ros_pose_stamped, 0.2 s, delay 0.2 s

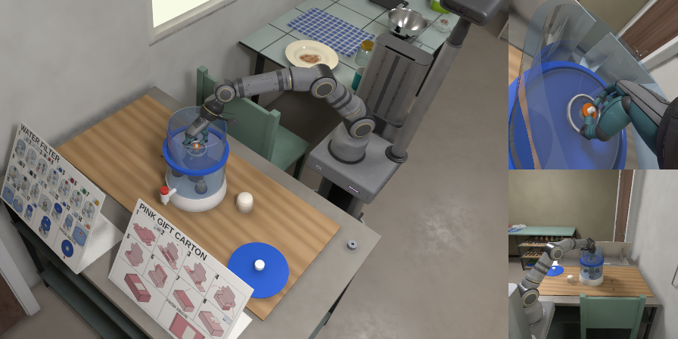R 542 -347 218, 1 3 -100, 94 -34 0, 13, tips 14 22 90, 14 56 92, 5 38 54. Base. Camera 1317 350 1317, -57 -34 -75, -61 78 11
pose: {position: {x: 0.5422, y: -0.3474, z: 0.2181}, orientation: {x: -0.820, y: -0.572, z: -0.014, w: 0.009}}
gripper: {position: 0.0127}
thumb: {thumb_x: 0.0136, thumb_y: 0.0217, thumb_z: 0.0904}
index: {index_x: 0.0143, index_y: 0.0565, index_z: 0.0916}
middle: {middle_x: 0.0053, middle_y: 0.0376, middle_z: 0.0540}
base: {forward: 0.0000, left: 0.0000, turn_left: 0.000}

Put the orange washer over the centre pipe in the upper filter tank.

pose: {position: {x: 0.5423, y: -0.3475, z: 0.2130}, orientation: {x: -0.820, y: -0.572, z: -0.014, w: 0.009}}
gripper: {position: 0.0000}
thumb: {thumb_x: 0.0133, thumb_y: 0.0243, thumb_z: 0.0887}
index: {index_x: 0.0151, index_y: 0.0533, index_z: 0.0903}
middle: {middle_x: 0.0053, middle_y: 0.0377, middle_z: 0.0539}
base: {forward: 0.0001, left: 0.0000, turn_left: 0.000}
